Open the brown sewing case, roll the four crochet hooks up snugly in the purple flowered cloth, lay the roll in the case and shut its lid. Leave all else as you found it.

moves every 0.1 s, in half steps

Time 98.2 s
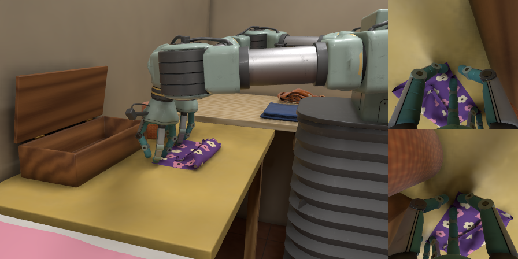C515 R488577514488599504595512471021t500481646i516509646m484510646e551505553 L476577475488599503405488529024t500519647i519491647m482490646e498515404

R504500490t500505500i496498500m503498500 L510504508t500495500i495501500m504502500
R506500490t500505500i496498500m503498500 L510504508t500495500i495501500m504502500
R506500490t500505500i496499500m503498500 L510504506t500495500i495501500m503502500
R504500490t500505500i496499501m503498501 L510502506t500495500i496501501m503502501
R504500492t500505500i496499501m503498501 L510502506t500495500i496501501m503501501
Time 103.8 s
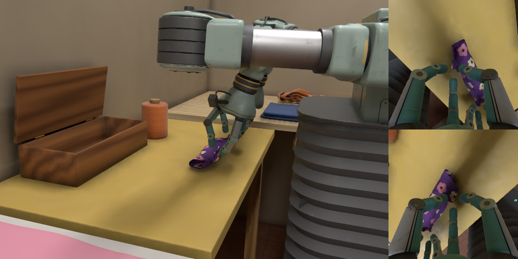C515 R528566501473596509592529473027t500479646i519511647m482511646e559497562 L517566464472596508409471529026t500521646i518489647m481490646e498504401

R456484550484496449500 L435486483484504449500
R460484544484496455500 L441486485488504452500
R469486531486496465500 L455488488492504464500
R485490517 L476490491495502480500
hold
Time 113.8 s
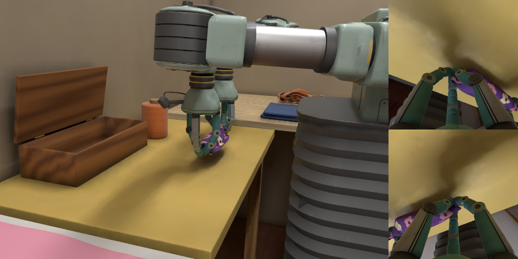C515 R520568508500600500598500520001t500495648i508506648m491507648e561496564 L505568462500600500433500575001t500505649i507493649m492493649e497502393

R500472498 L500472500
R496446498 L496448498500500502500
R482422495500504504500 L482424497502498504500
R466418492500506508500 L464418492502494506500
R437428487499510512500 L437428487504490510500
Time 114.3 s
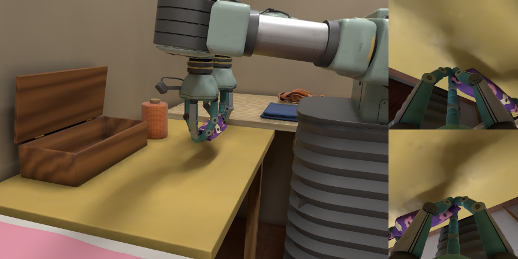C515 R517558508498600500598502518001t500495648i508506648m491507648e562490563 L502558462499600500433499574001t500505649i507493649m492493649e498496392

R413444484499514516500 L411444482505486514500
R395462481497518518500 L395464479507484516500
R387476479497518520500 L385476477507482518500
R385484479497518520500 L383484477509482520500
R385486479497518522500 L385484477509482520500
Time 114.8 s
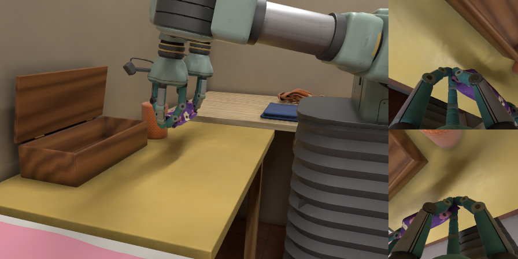C515 R495550504486599499599514507001t500495648i507506648m491507648e554487554 L480550459488599504425488565001t500505649i507493649m492493649e499491387

R387486479495518522500 L385486477509482520500
R387484479495518524500 L385486477511482520500
R387486479495516522500 L385486479511482520500
R387486479495516522500 L385486479511482518500
R385486479493516522500 L385486479511482518500
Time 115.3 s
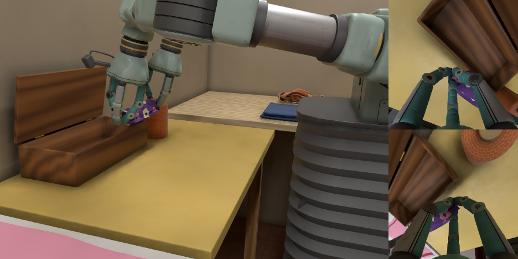C515 R470547500471596498596529494001t500495648i507506648m491507648e545490542 L454547454474596509420473554001t500505649i507493649m492493649e499492385

R385488481493516522500i479486484 L385488479511484518500
R389496483493516522500 L387496481513484517500
R395508485493514520500 L393508483513486517500t500479488
R413530490495510516500 L411530488509488514500
R436550495497506512500 L434548493506492510500
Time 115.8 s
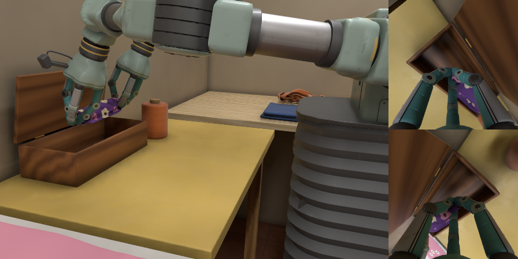C515 R446548496458591497589541482001t500495648i507506648m491507648e537496525 L430548450462592513418460542001t500505649i507493649m492493649e498497388

R460568502 L458566500
R476576505 L476574503
R488572507 L488570507
R496564504 L496564504
R506552502 L504552500
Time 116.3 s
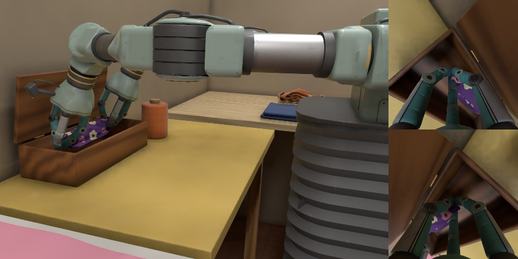C515 R439563497455589497588544481001t500495648i507506648m491507648e534507518 L423563451461591514418458540001t500505649i507493649m492493649e497507393

R512544497 L510544498
R516536497 L514536497
R516530497 L514530497
R512520499 L512518497
hold
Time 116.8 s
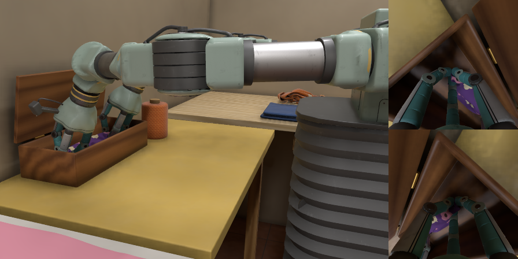C515 R441571496455589497588544481001t500495648i507506648m491507648e535512520 L425571450460591514418458540001t500505649i507493649m492493649e497512391

L506500500
hold
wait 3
L504496502
R508496502
R510496504 L504496504
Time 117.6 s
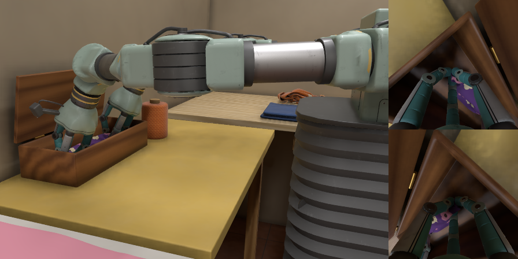C515 R441572496455589497588544481001t500495648i507506648m491507648e535512520 L425572450460591514418458540001t500505649i507493649m492493649e498512391

R508496504
hold
hold
L504496500
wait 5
L504496500
hold
hold
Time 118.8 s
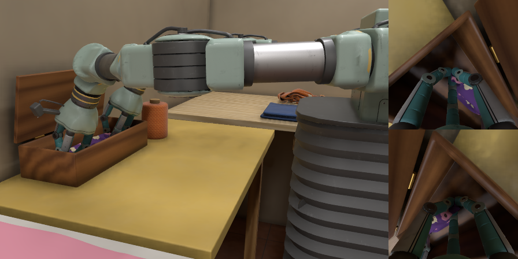C515 R441572496455589497588544481001t500495648i507506648m491507648e535512521 L425572450460591514418458540001t500505649i507493649m492493649e498512391

hold
R506494502 L504494500
Rt500513492i485490488m517489488 Lt500486491i484512487m517512487
R504492502t500497497i498498495m504496495 L504492500t500502496i498504494m503504494
R504488500t500485499i510504498m492503498 L504490500t500516499i511497498m491497498
R506472500t500482499i513506499m489505499 L504478500t500518499i514495499m488495499
R512454501t500483500i514507501m487507501 L506466498t500517500i514493501m487493501
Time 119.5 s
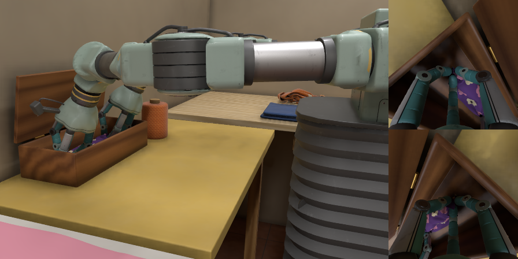C515 R441570496455589497588544481016t500483646i513508645m487508645e535511521 L425571450460591514418458540016t500517647i513492646m487492646e498511390

R520432503t500493500i507504501m493504501 L510444494t500507500i507496501m493496501
R528416501 L516426489t500501500m498499500
R538394496500502502500t500501501 L527406487
R546378494500502506500 L541394484502500500500
R544366498503506514500 L564392491508500500500
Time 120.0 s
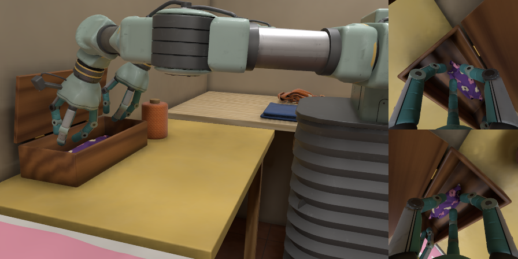C515 R446552496454589498587545480031t500476647i520512646m480512646e538499529 L429556448460591514418458540031t500523647i520488647m480488647e498502385

R536360504505510524500 L584398498516502497500
R519362513507512532500 L601410511524506495500
R499372520510512534500 L611422519530508495500
R471402527507510528500 L617432527534508492500
R447434530505508520500 L617436529536508492500
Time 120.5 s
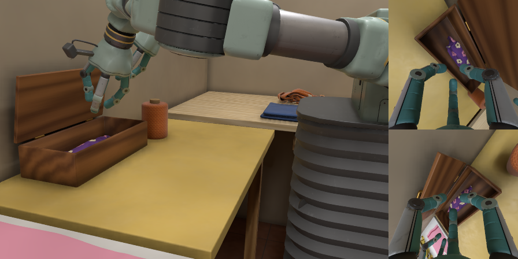C515 R448525499437577506575563477031t500477647i520512646m480512646e543484535 L449537451463588531419453535031t500523647i520488647m480488647e501495370

R437466529 L613442529534508492500
R443484525 L601448525530508495500
R465494516 L579460518522506495500
L553472512516504497500
L528484509508502498500
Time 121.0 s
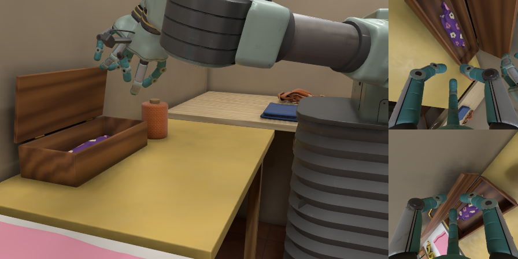C515 R438521503434575508571566476031t500477647i520512646m480512646e540485529 L468527456468581549418450529031t500523647i520488647m480488647e504497361

hold
hold
hold
hold
hold
R502504502t500492499i507504500m493504500
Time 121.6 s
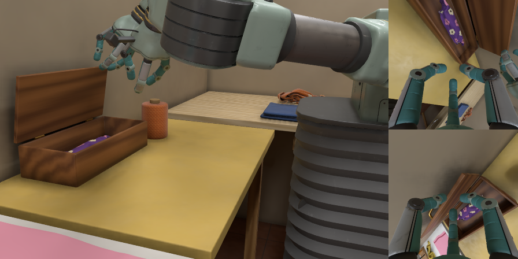C515 R438521503434575508571566476031t500477647i520512646m480512646e540485529 L469527456469580550418450529031t500523647i520488647m480488647e504497361

R502512504t500483499i515508500m486508500
R500518504t500482500i516509500m484509500
R500522504
R498532504
R496542504
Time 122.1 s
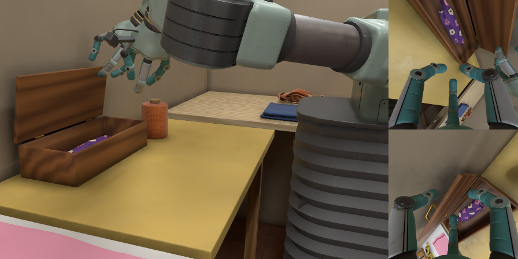C515 R437525504434574509571566476068t500458647i536521646m464521647e540487529 L469527456469580550418450529031t500523647i520488647m480488647e504497361

R496546504
R496540504
R498526502
hold
hold
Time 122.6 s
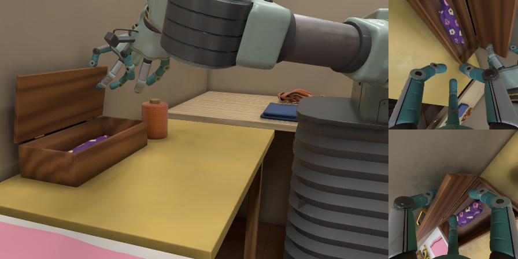C515 R435533504434574508571566476069t500458647i537521646m463521646e539492529 L469527456469581550418450529031t500523647i520488647m480488647e504497361

hold
R520498495t500505500i497498500m504498500 Lt500504500i503498500m497498500
R536498490t500512500i490494500m510494500 Lt500512500i511494500m489494500
R551498486t500501500m510494500 Lt500512500
R557498485t500501499i496498500m503498500 L500498502
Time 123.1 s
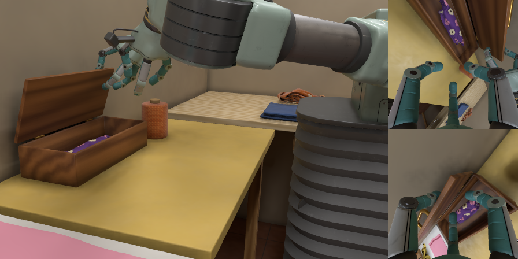C515 R441533502434574508571566476053t500463647i529516646m471516647e540491533 L469527456469580550418450529051t500534647i529483647m471483647e504497361

R555510483t500506499i495497499m506497499 L480498509
R549524486t500515497i489494496m511494496 L457500518
R544538488500500500500t500504500i496498500m504498500 L427502527
R538540490t500500501 L409502534
R534536492t500504499i495497499m506496499 L400502539
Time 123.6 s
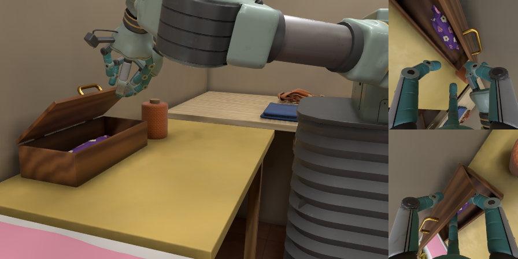C515 R450539499434574509571566476041t500470646i524514646m476514646e543492539 L456527461469581550418451529055t500536647i531482647m469482647e502498367

R530528493t500512497i487492495m513492495 L404502538
R522518493t500500501i502501501m498501501 L421502530
Rm493503503 L445500521
Rm488506504 L470498511
Rt500497500m491504501
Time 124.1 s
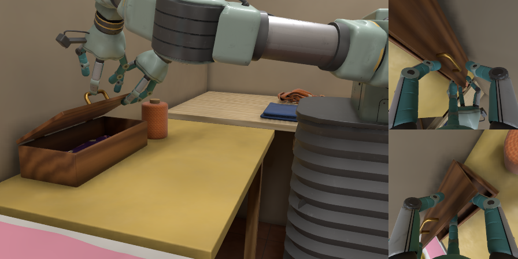C515 R453543498434574509571566476041t500471647i524514646m475515647e544494541 L442528466469581550418451529055t500536647i531482647m469482647e499498379

Rm494502501
L502496500
Rm499499500
Rm502498499
Rm504498499
Rm504498499
R502498502m504497499
Rm504497499
hold
Rm503497499
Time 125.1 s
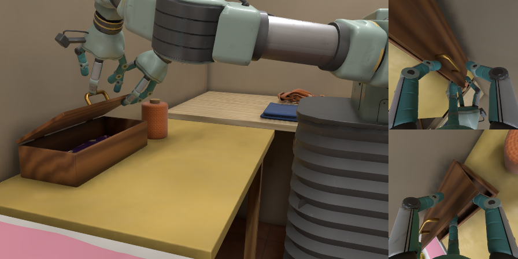C515 R453543498434574509571566476042t500471646i525515647m475515647e544494541 L442528466469580550418450529055t500536647i531482647m469482647e499498379

Rm503497499
R502496500
Rm502497499
L502504506t500491500i492504500m507504500
Rm502497499 L497518514t500488500i489506500m510506500
R502496502 L491532522t500488500i489506500m511506500
Rm501496499 L487542527t500487500i489507500m511506500
L487542527t500488500i489507500m511506500
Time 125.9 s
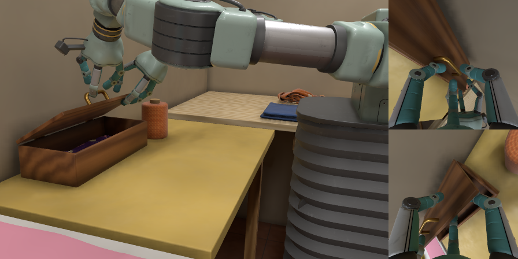C515 R453543498434574509571566476042t500471646i525515647m476515646e544494541 L441532469469581550418450529030t500522647i520488647m480488647e498500382

L491538524t500497499i496502499m503502499
L495526516t500494497i491505496m508505496
L498514510t500498499i499501499m501501499
Lt500495499i497504499m505503499
Lt500492498i495505498m507504498
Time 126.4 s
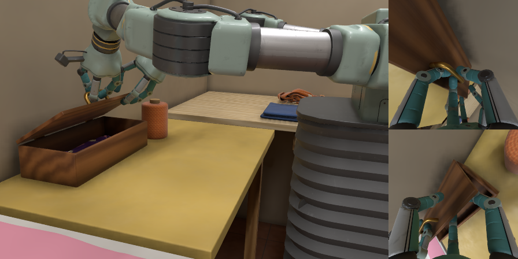C515 R453543498434574509571566476042t500471646i525515647m475514646e544494541 L439538472469581550418450529012t500515646i509493645m487493645e498503386

Rm501498500 Lt500491496i493506496m510506495
hold
R518490495 Lt500495498i499502499m503503498
R541478486 Li500501500
R573460481
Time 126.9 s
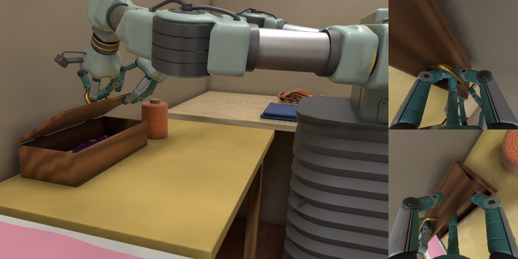C515 R455542497434574509571566476041t500471646i525515647m476513647e544493542 L439539472469581550418450529003t500512645i505496643m492494644e498503386

R603442483m500499499 Lm502503499
R622434493m499501500 L508500498
R628432506m499502500 L514506495
R615440513 L524520491
R589454514 L534532488
